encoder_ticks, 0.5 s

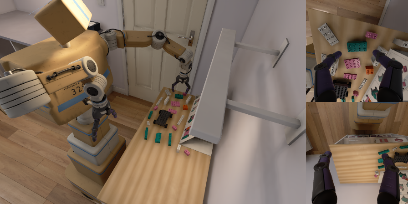R joints 126 15 -100 124 -70 27 111, 283 -122 1043, 0 0 -100, 0 100 0, 126, tips 0 -74 146, 0 74 147. L joints 92 45 -124 51 -64 21 -61, 441 518 843, 0 0 -100, 95 32 0, 80, tips 0 49 146, 0 -48 146. Torso joints 517. Base. Camera 660 -455 1660, -29 65 -70, 89 45 5
3479,2218,909,3462,1255,2356,3314,126,0,-74,146,0,74,147,3095,2556,641,2623,1322,2285,1358,80,0,49,146,0,-48,146,517,0,0,2048

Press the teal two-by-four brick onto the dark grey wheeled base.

3479,2218,909,3462,1255,2356,3314,126,0,-74,146,0,74,147,3007,2514,636,2537,1389,2312,1355,80,0,49,146,0,-49,146,517,0,0,2048
